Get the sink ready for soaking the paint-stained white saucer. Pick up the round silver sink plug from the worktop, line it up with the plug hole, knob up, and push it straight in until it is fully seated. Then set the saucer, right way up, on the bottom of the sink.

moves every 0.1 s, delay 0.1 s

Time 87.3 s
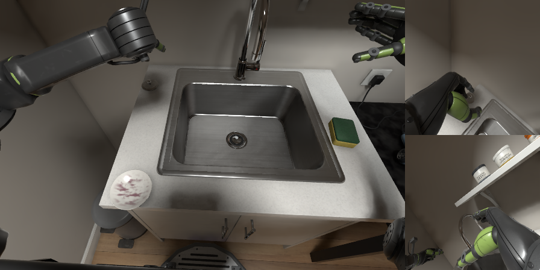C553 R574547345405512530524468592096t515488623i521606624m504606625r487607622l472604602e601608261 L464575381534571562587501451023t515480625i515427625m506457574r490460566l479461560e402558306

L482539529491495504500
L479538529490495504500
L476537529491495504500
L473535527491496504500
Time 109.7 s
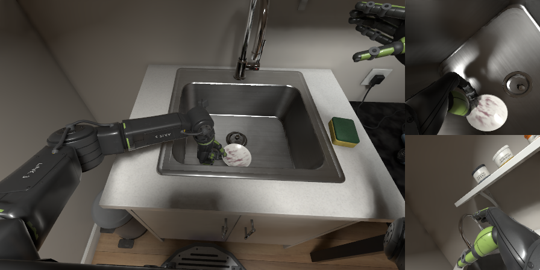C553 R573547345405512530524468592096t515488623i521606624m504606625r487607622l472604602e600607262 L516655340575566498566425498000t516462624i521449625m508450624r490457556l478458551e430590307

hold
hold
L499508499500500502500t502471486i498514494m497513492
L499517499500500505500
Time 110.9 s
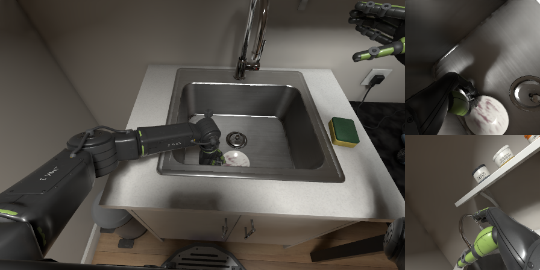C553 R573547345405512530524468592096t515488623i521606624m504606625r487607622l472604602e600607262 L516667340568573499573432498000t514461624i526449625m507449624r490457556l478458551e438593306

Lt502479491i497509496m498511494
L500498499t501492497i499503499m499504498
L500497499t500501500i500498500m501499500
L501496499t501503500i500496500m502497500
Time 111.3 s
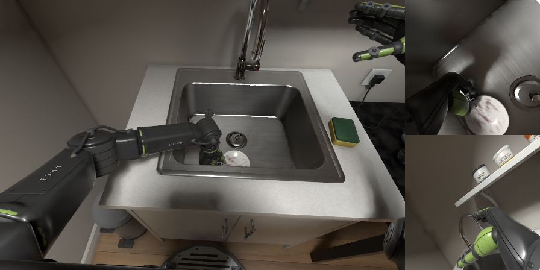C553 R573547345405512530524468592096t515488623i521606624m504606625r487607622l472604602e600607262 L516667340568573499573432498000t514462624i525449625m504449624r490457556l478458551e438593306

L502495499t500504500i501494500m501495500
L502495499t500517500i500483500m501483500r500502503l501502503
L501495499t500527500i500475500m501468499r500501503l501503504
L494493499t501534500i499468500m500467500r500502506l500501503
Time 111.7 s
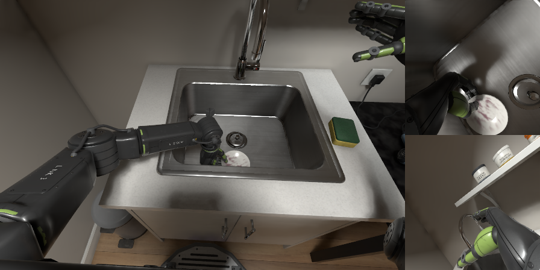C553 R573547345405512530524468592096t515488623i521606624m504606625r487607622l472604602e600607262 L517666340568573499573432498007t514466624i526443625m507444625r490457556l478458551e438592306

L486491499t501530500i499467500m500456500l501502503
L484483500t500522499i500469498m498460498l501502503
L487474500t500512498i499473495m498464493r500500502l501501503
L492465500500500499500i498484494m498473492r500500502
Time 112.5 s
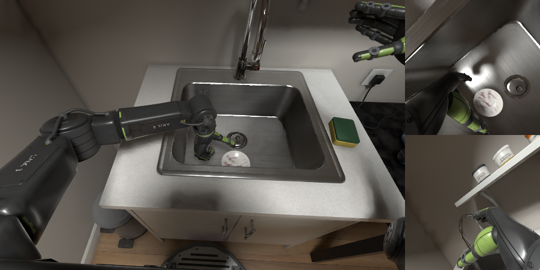C553 R574547345405512530524468592096t515488623i521606624m504606625r487607622l472604602e601607262 L513643340570572499572430498096t515512623i523391623m506383622r490460565l479461558e428583310

L508447503499500494500i500502501
L508448503500500494500
L508452502500500494500
L506462501500501495500
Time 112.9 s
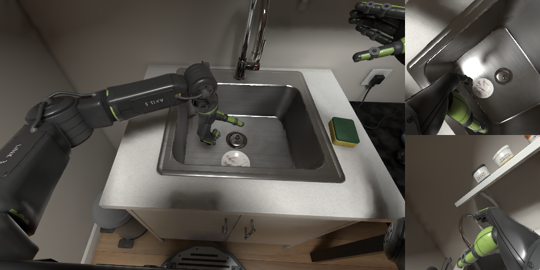C553 R574547345405512530524468592096t515488623i521606624m504606625r487607622l472604602e601607262 L516621342575566499566425499096t515512623i523394624m507394625r490459566l479461559e427574313

L503475500500501497500
L501487500500500498500
hold
hold
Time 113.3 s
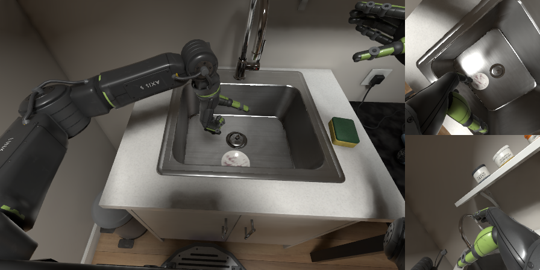C553 R573547345405512530524468592096t515488623i521606624m504606625r487607622l472604602e600607262 L519609343578562498562422498096t515512623i523394624m507394625r490459566l479461559e427570314

hold
hold
hold
hold
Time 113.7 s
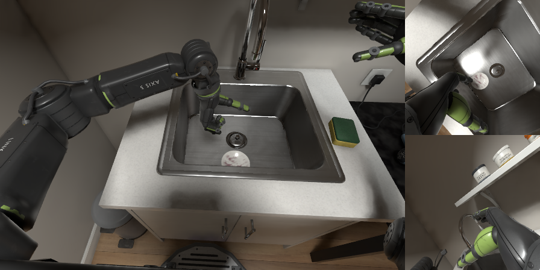C553 R573547345405512530524468592096t515488623i521606624m504606625r487607622l472604602e601607262 L519609343579562498562421499096t515512623i523394624m507394625r490459566l479461559e427570314

hold
hold
hold
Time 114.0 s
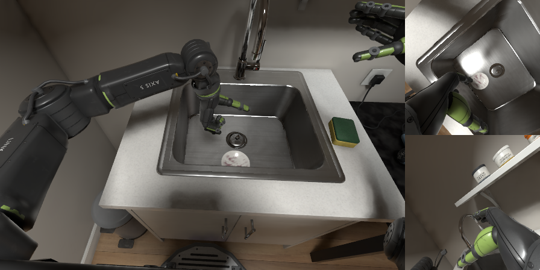C553 R573547345405512530524468592096t515488623i521606624m504606625r487607622l472604602e601607262 L519609343579562498562421498096t515512623i523394624m507394625r490459566l479461559e427570314

hold
hold
hold
hold
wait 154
done
